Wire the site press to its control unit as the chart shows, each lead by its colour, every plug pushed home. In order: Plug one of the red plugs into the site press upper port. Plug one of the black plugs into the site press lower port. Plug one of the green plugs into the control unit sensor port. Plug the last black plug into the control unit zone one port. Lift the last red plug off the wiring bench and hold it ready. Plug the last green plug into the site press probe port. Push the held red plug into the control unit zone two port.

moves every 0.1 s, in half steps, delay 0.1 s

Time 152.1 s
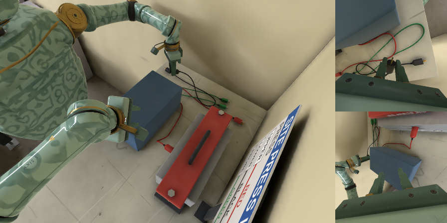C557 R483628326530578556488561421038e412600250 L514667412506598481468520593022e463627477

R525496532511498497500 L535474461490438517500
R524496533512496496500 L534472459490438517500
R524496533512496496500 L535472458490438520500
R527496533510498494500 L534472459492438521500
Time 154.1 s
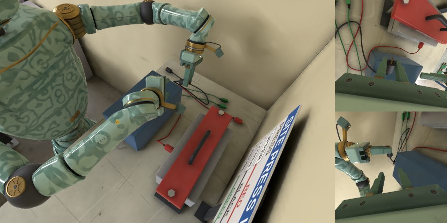C557 R506627356531555578501582442038e431614272 L524639370487590459459457420022e486611445

R503506511 L452478471502448532500
R501506510 L456480476501454529500
R501504505 L473488486500470519500
hold
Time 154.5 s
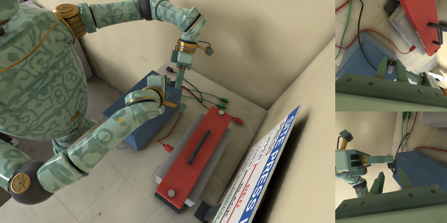C557 R506629358531555578501582442038e432615274 L515635364483588455499454411022e486608447

L498498499
hold
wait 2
R497498501
L498498499502500501500
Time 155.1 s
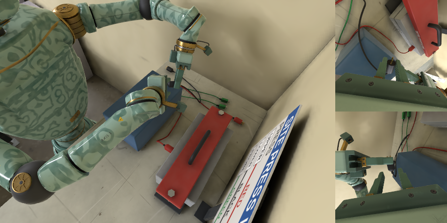C557 R507629358531555578501582442038e432615274 L514635364483587455501454411022e485607447

hold
hold
hold
B500501499
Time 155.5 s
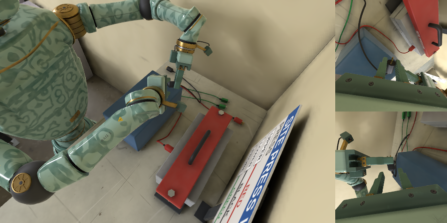C557 R506629358531555578501582442038e432615274 L514635364483588455501455411022e486607446

B500506492
B500515479
B500527463
B501537450
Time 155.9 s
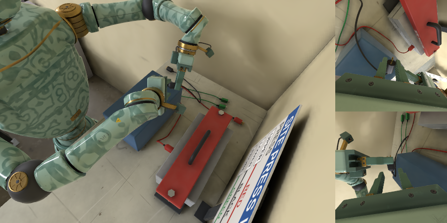C557 R508629356535554576498582443038e429615276 L516635361480588457496455411022e492607445

B502544440
B502549433
R498500499 B502551430
B502550432
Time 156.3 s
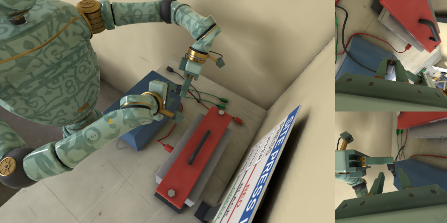C557 R511629349547555569488582444038e422615282 L520635353473588460482455413022e507607441

B502545438
B502539448
B501530460
R498498499 B500518475
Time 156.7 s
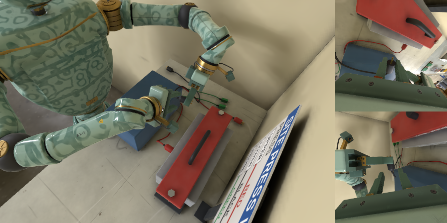C557 R514629342559555560478582447038e413615293 L524635344466588466467455417022e529607431

hold
hold
hold
hold
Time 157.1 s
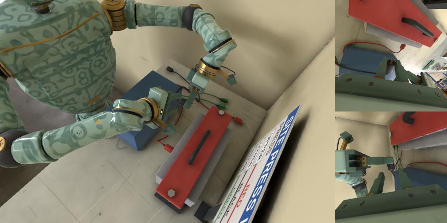C557 R514629340560554559477582447038e412615294 L523635343466588466465455418022e531607430

hold
hold
hold
R501500503
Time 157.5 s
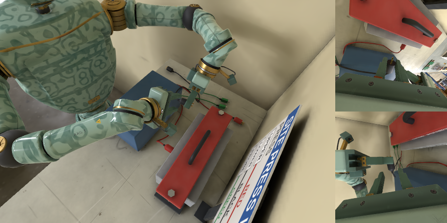C557 R514629341560555559477582447038e412615294 L524635343466588466465455418022e531607430

R513512513
R526524523501500498500
R528526526
R523520523
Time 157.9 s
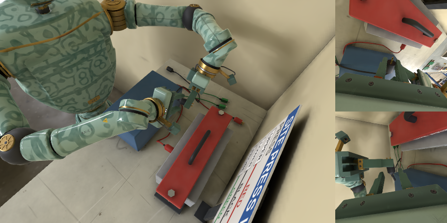C557 R518632344560554559478582447038e415616296 L524635343466588466465455418022e531607430

R513510513
hold
hold
R497498501500500500462
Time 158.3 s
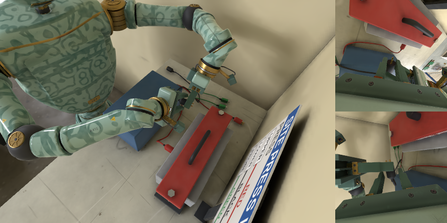C557 R520634346560554559478582447038e418617299 L524635343466588466465455418022e531607430

hold
hold
hold
hold
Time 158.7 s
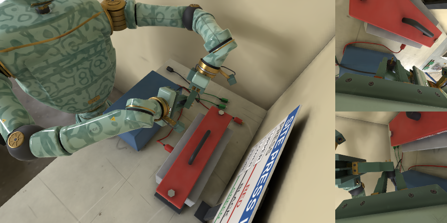C557 R520634346560554559478582447022e418617299 L524635343466588466465455418022e531607430

hold
L499500502500500500522
hold
hold
L498498499
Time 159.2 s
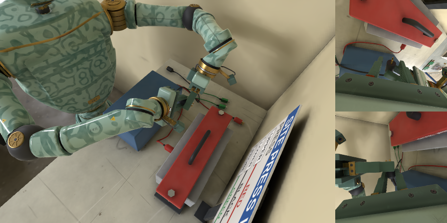C557 R520634346560554559478582447022e418617299 L524635343466588466465455418044e531607430

hold
hold
L507482509
L518452520
R489506487491504504500 L539454533505500496497
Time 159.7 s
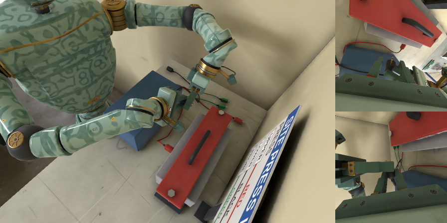C557 R520634346560554559478582447022e418617299 L524634343466588466465455418044e531607430

R476518462471508513500 L564492541515500490500
R464528436456512523500 L585536549525498485497
R457534423449514528500 L596562558534498478500
R453534423448512529500 L599574564536498475497
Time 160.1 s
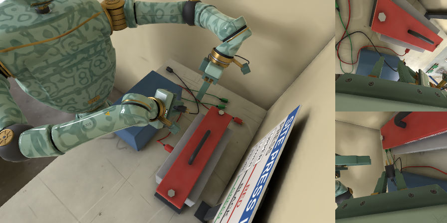C557 R516638339558568546469570436022e415610296 L536631351471592474463464414038e531603431

R451532422447512531500 L603574566537498473500
R453530423448512532500 L601574565532498477496
R454528426449512530500 L599574561525498482500
R457524432453510528500 L592570557514498488500
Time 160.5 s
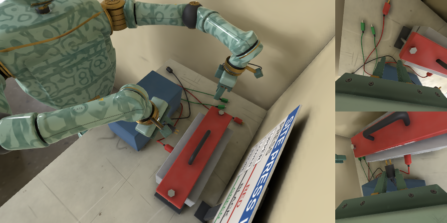C557 R506645323544589512451534420022e413596296 L558647364487599497461492408031e531605428

R462518442462510524500 L580562550
R474510461474506517500 L566552542502500497497
R487504483 L550540533
L533526520
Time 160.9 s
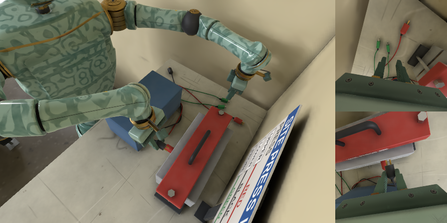C557 R499649311528595485442504418022e415588299 L575660374492600503462500408028e530611425

L514512508
hold
hold
L499500502500500500500
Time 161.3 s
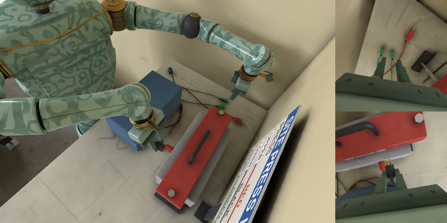C557 R499649310527595483442502418022e415588300 L579663376492600503462500408028e530612424

hold
hold
hold
R487510483501500503500
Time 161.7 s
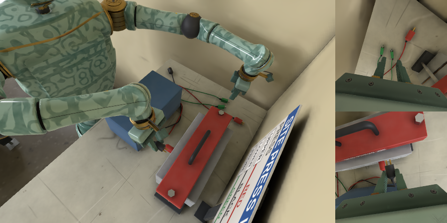C557 R499649310527595483442502418022e415588300 L579663377492600503462500408028e530612424

R478526466501498505500 L500498500
R477546465503498507500
R482560475501498505500
R490570489
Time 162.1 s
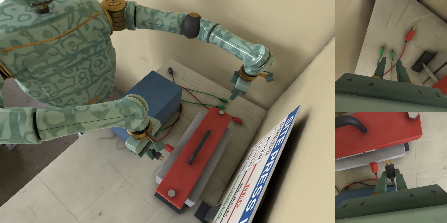C557 R495658304524596485443501418022e413592296 L579663376492600503462500408028e530612424

R497574498
R497574501
R498572499
R497560501
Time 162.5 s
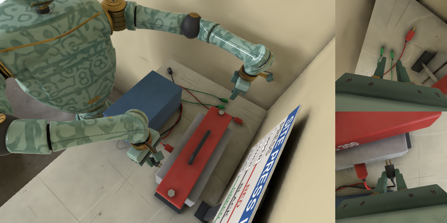C557 R494672303523596485443501418022e414599296 L579663376492600503462500408028e530612424

R499546502
R499524502
hold
hold
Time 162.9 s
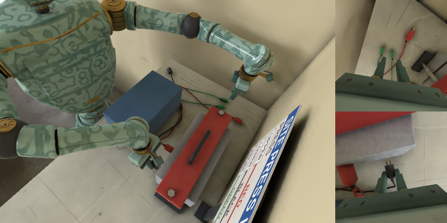C557 R494679304522597486444501417022e415605296 L579663377493600503462500408028e530612424

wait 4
R500504496
R500504493498502496500
R502504489
R506504490
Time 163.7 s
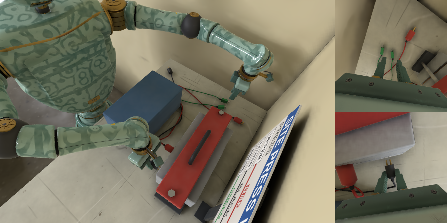C557 R494679304522597486443501418022e415605296 L579663377492600503462500408028e530612424

R510504487
R512504488
R513504489
R513504489
